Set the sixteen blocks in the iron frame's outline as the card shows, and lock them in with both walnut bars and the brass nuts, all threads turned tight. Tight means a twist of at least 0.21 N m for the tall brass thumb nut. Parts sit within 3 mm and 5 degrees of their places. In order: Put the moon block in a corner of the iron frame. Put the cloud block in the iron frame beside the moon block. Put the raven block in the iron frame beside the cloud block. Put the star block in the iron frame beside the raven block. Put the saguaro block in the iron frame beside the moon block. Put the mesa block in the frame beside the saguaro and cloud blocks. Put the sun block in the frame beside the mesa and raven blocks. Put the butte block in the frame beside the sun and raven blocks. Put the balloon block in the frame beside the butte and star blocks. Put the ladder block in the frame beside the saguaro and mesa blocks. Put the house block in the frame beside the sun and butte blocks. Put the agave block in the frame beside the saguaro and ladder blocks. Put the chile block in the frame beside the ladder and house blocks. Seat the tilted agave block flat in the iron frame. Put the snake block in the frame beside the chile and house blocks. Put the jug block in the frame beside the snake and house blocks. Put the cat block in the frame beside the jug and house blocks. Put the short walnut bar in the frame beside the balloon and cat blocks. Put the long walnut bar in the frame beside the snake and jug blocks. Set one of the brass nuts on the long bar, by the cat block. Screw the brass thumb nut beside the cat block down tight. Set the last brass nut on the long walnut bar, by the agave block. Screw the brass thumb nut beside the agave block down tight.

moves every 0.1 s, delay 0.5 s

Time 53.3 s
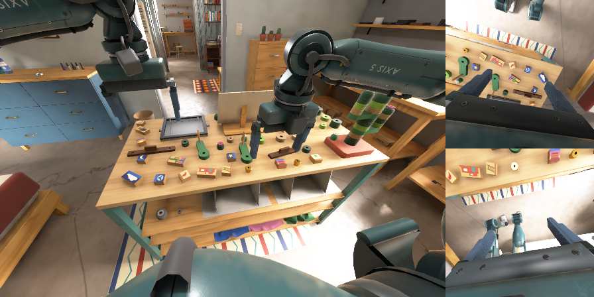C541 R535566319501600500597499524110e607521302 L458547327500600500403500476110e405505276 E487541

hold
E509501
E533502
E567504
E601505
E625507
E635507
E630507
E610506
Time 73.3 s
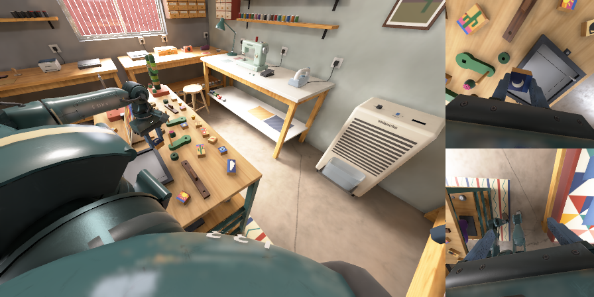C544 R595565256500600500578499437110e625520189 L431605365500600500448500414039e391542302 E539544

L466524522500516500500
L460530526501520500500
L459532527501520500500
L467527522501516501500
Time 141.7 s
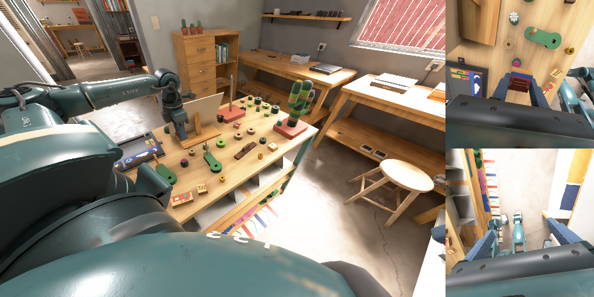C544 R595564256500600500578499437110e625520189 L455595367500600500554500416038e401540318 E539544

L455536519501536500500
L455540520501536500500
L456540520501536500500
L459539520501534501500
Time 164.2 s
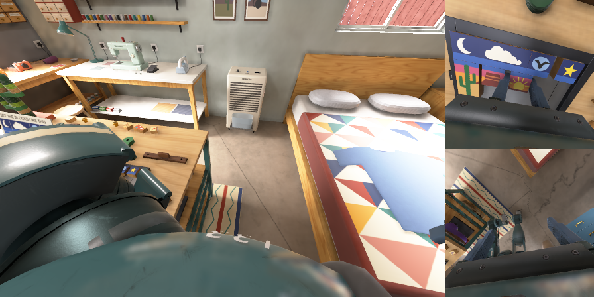C544 R595565256500600500578499437110e625520189 L379636343500600500599500483039e384548276 E539544

L502475502500498499500e499495495
L503472506499495498510e500497498
L506465514498489497500
L511458522497484496500
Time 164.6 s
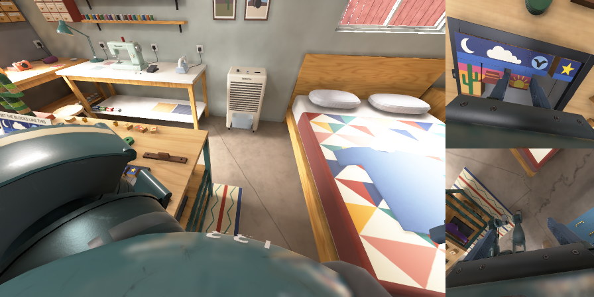C544 R595565256500600500578499437110e625520189 L379633343500600500599500483044e384547275 E539544

L516451529495479495500e503493527
L518447532494475494500e505495535
L519449531494476495500
L517456527494480496500
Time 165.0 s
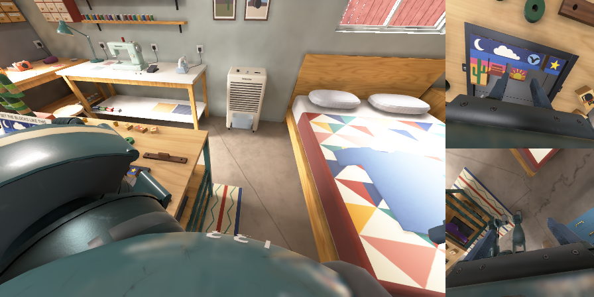C544 R595566256500600500578499437110e625521189 L380622345502600499599498489050e383546273 E539544

L513469520495485497500
L508482512497491498500
L503491505499496499500
hold
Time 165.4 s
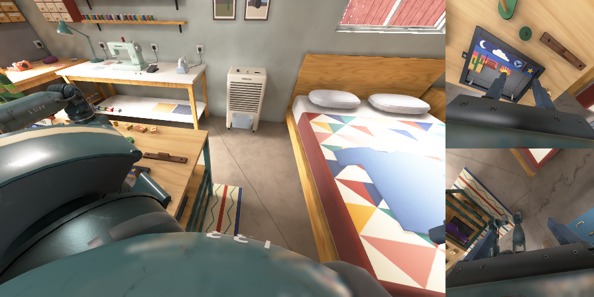C544 R595565256500600499578499437110e625520189 L387600357510599494597491521054e385541283 E539544

hold
L500501500
hold
hold
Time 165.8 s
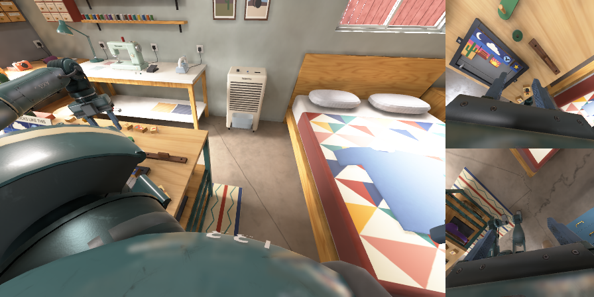C544 R595565256500600500578499437110e625520189 L392588364516598491591489540054e387539294 E539544

B497501497
B489504488
B477508474
B464513460
B454517449
B447520441
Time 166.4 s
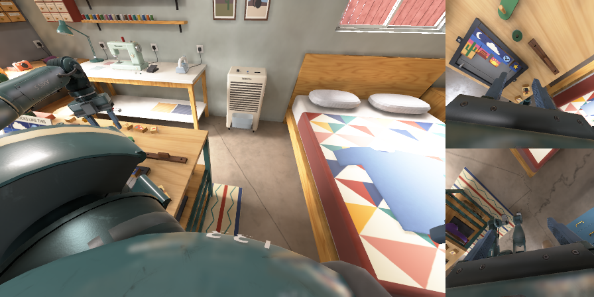C544 R595565256500600500578499437110e625520189 L392588364516598491591489540054e388539294 E539544

B442522435
B440524433
B440524434
B444522437
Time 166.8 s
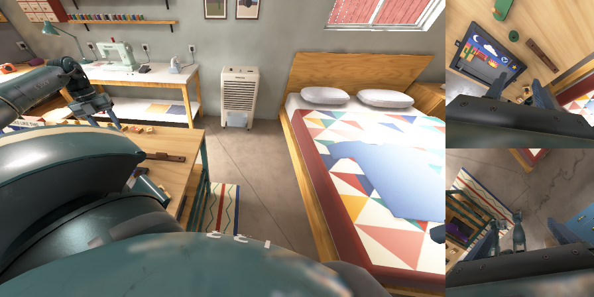C544 R595565256500600499578499437110e622520185 L392588364515598491591489540054e386539295 E539544

B450519443
B459515453
B469511465
B481507478
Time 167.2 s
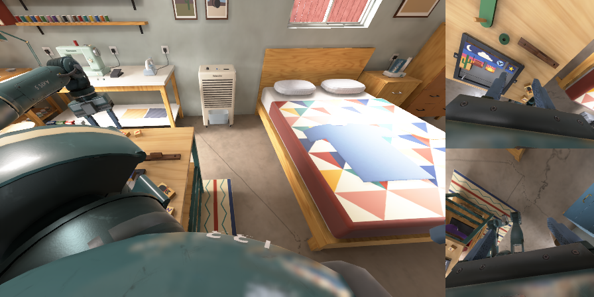C544 R595565256500600500578500437110e624520189 L392588364516598491591489540054e387539295 E539544

hold
hold
hold
hold
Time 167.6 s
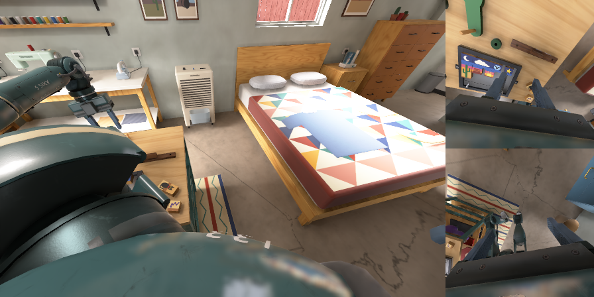C543 R595565256500600500578500437110e625520189 L392588365516598491591489540054e388539295 E539544

hold
hold
hold
hold
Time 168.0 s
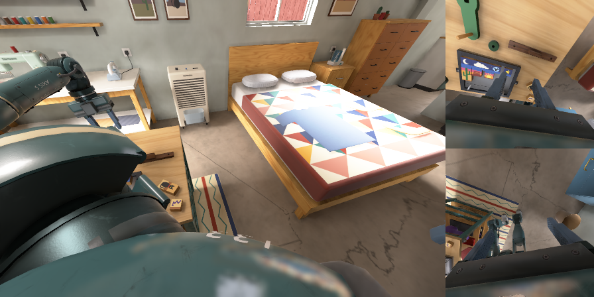C544 R595565256501600500578499437110e625520189 L392588364516598491591489540054e388539295 E540544

B497501499
B492504498
B487507497
B481510495
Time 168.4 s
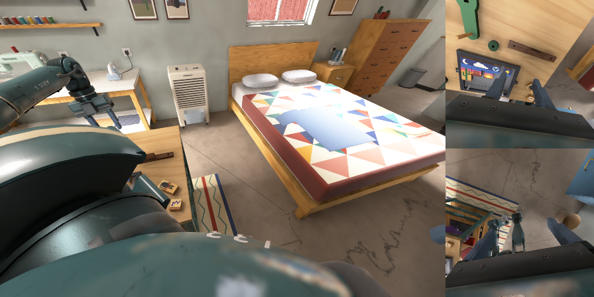C544 R595565256500600500578499437110e625520189 L392588364516598491591489540054e388539294 E539544

B476512494
B471515492
B466517491
B461520490
B457522489
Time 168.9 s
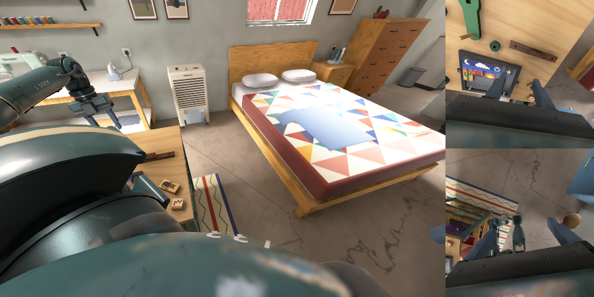C544 R595565256500600499578500437110e624520189 L392588364515598491591489540054e387539294 E539544

B454524488
B450526487
B446528486
B443529485
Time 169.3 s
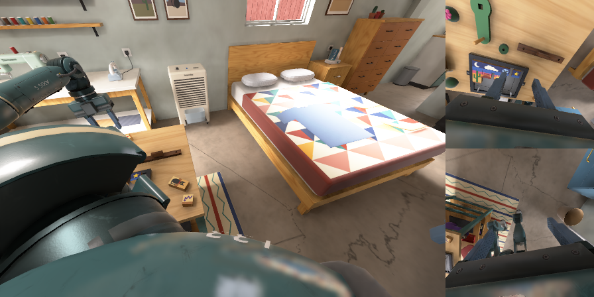C544 R595565256500600499578499437110e624520189 L392588364515598491591489540054e387539294 E539544

B441530484
B439532484
B437533483
B435534483
